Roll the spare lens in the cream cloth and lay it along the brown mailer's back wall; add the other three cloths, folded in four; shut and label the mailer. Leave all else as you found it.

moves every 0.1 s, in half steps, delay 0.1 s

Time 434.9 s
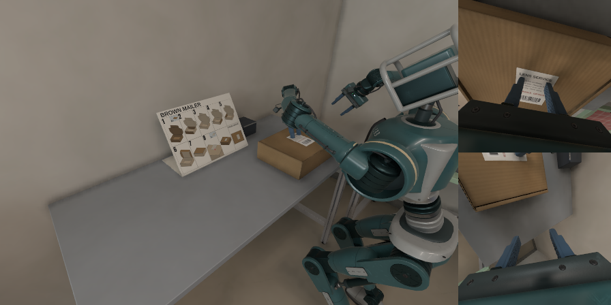C531 R632603522461579547449439560059e725569520 L580631504520595476577501564040e558577443

hold
L502496496
L505490491
L513488485
L520494478
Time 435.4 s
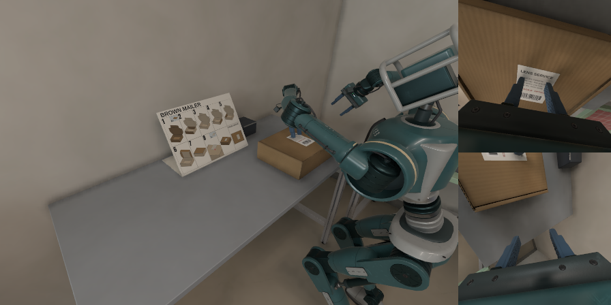C531 R632603522461579547449439560059e725569520 L581629503519595476577501564040e557577443

L523500474
L521506474
L514508480
L507508491
L504508498
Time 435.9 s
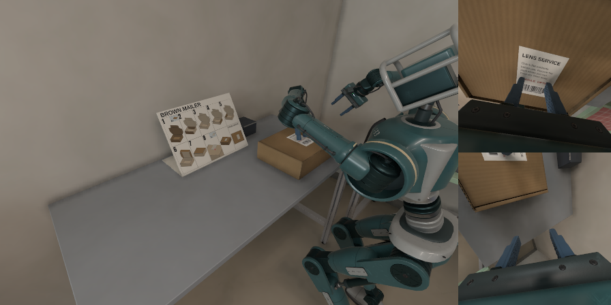C531 R632603522461579547449439560059e725569520 L586630497519595476577501564040e554575439

L502508498
hold
hold
L502496496
L505490491
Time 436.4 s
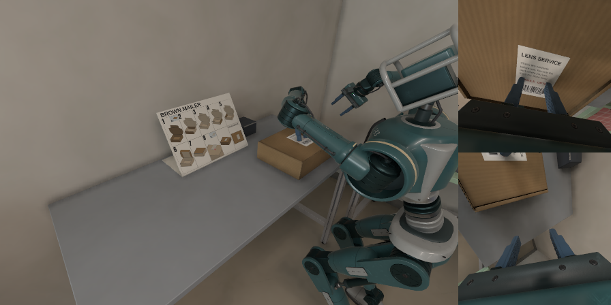C531 R632603522461579547449439560059e725569520 L587631497519595476577501564040e553575439

L513490485
L520494476e495484486
L523500474
L523504474
L514508480
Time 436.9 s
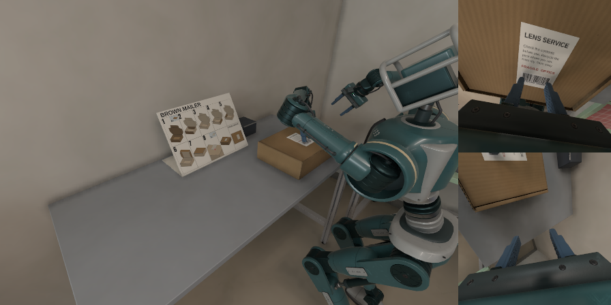C531 R632603522461579547449439560059e725569520 L591629491519595476577501564040e552572436

L507510489
L504508498
R500500500 L502506500
L500504500
hold
hold
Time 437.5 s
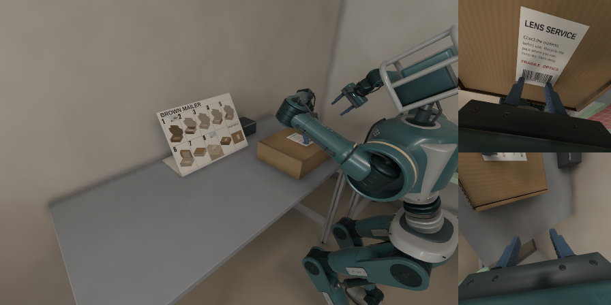C531 R632603522461579547449439560059e725569520 L593631489519595476577501564040e551572435

L500496500
L500490500500500500495
L500488500
L498490502500500500495
L498496502500500500495
L498500502500500500495
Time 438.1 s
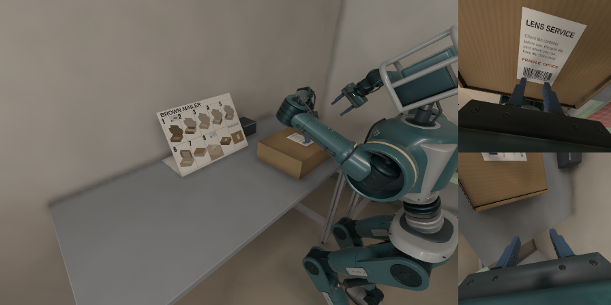C531 R632603522461579547449439560059e725569520 L593629489519595476577501564033e551571435

L498504502500500500495
L498508502500500500495
L500510500500500500495
L500508500500500500495
L500506500500500500495
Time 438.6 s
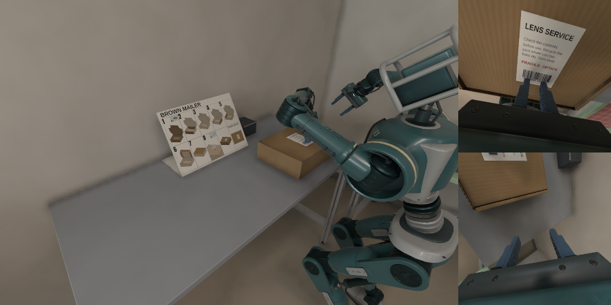C531 R632603522461579547449439560059e725569520 L592630490519595476577501564020e551572435

L500506500500500500495
L500504500500500500495
L500502500500500500496
L498504500498500502497
hold
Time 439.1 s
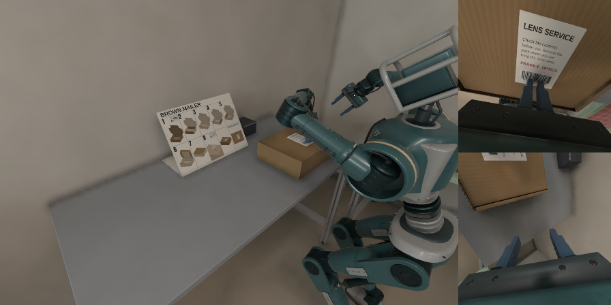C531 R632603522461579547449439560059e725569520 L593631490520595476577500564008e551573435

L498502500500500500497
hold
hold
L500504498
L498502498
L496496502
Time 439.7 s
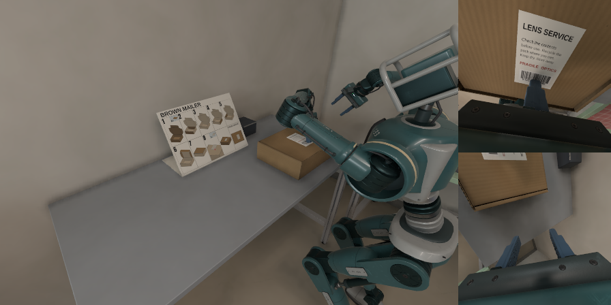C531 R632603522461579547449439560059e725569520 L592631490519595476577501564000e551573435

L493490507
L487488515
L482490524
L479498528
L477504526
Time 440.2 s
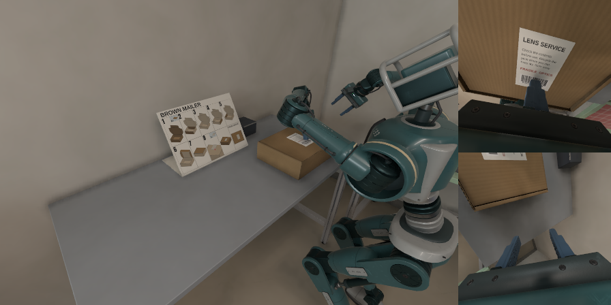C531 R632603522461579547449439560059e725569520 L589629494519595475577501564000e552573437

L484508518
L491510509
L496508504
L500506502e504496502
hold
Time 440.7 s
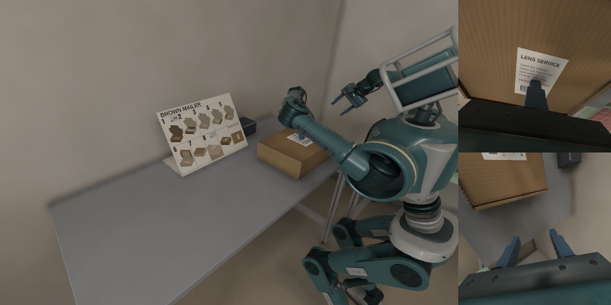C531 R632603522461579547449439560059e725569520 L586631497519595475577501564000e554576439

hold
hold
L498498504
L495490509
L487488515
L480492522
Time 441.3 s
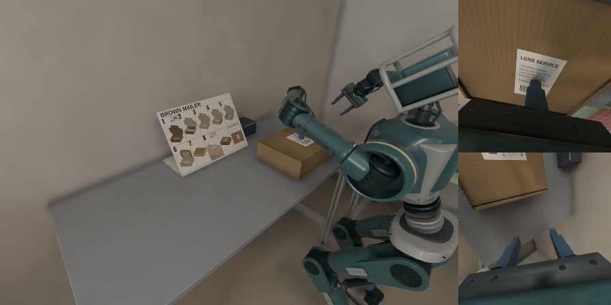C531 R632603522461579547449439560059e725569520 L585630498519595475577501564000e555575439

L477498526
L479504526
L486508518
L493510509
L496508504
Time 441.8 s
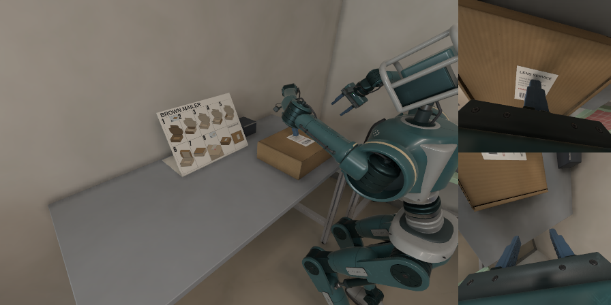C531 R632603522461579547449439560059e725569520 L580630504519595475577501564000e558577444

L500506502
hold
hold
L500492500
L500480500500500500509
L497462494502500502500
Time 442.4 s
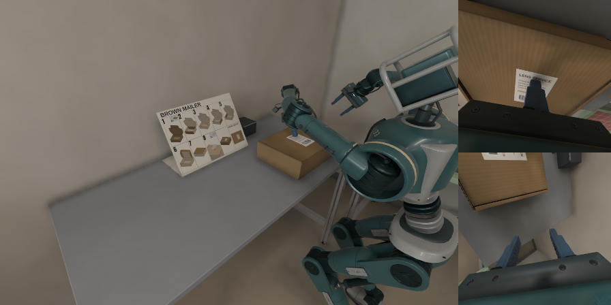C531 R632603522461579547449439560059e725569520 L579630505519595475577501564000e559578444

L495450486504502502520
L487444473506502503500
L484442463507504505516e475452454
L480442458509504505500
L477448454509502505509
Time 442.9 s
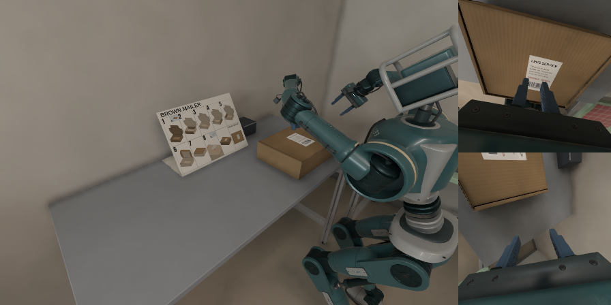C531 R632603522461579547449439560059e725569520 L577617499516597479578501563029e555569437

L471462449507502505500
L464476445504502504503
L460486440504500504500
L458492438504500504504
L456494438e465496431
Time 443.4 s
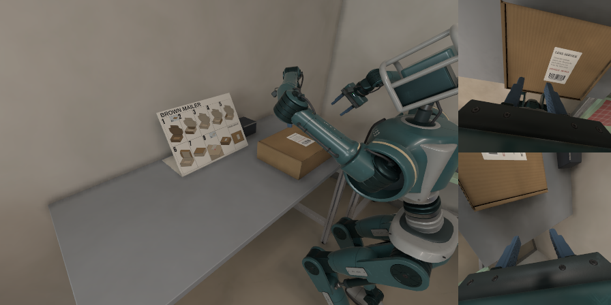C531 R632603522461579547449439560059e725569520 L569607485511598486579500562041e545562420

L456496438502500502504e469496431
L455496436504500504500e473498428
L455496436504500504503
L456494438502500504500
L456494438502500504504
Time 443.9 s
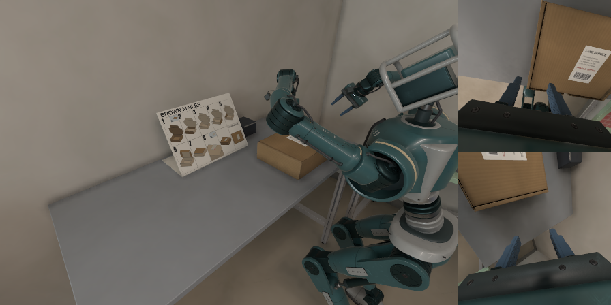C531 R632603522461579547449439560059e725569520 L557606467508599490579499562052e536562400

L456496438502500504500
L456496438504500504503
L456496438e491516431
L456494438502500504504e495516432
L456494438504500504500e497522434
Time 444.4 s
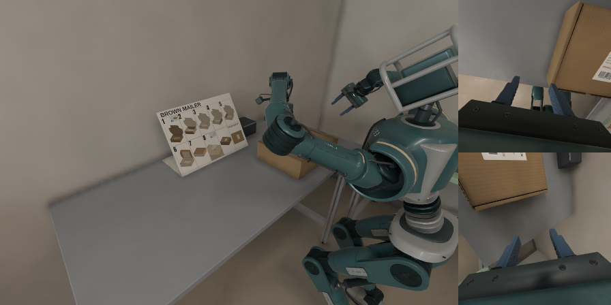C531 R632603522461579547449439560059e725569520 L544605449505600494579500562059e532567380

L456494438504500504503e500524436
L456496438502500504500
L458496440502500504503
L460496444502500504500
L465496453502500502500
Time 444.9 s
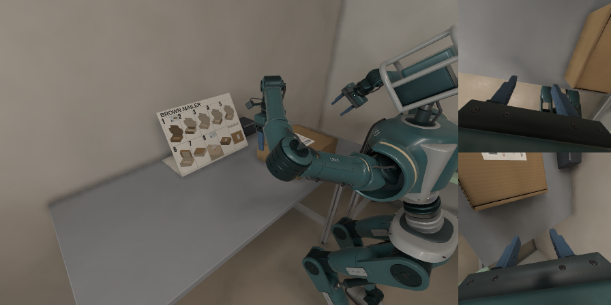C531 R632603522461579547449439560059e725569520 L532603432502600498579500562069e532574362

L474496464502500502500
L481498476
L491500487
L498500496500500500500
hold
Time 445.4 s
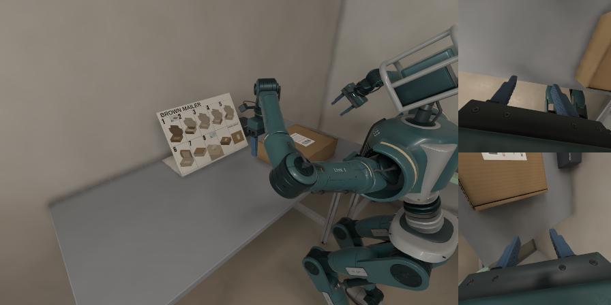C531 R632603522461579547449439560059e725569520 L526603423500600500579500562069e533579355

hold
hold
hold
hold
hold
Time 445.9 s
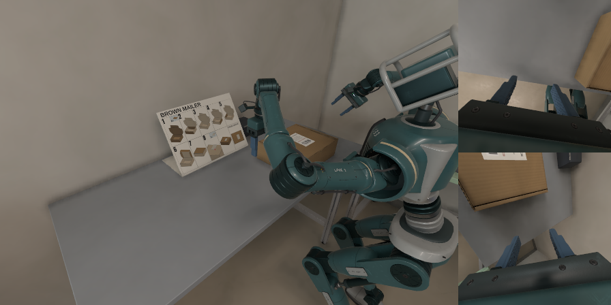C531 R632603522461579547449439560059e725569520 L526603423500600500579500562069e533579355

hold
hold
hold
hold
hold
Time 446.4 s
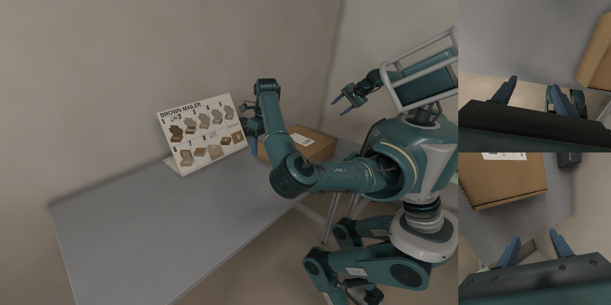C531 R632603522461579547449439560059e725569520 L526603423500600500579500562069e533579355

done
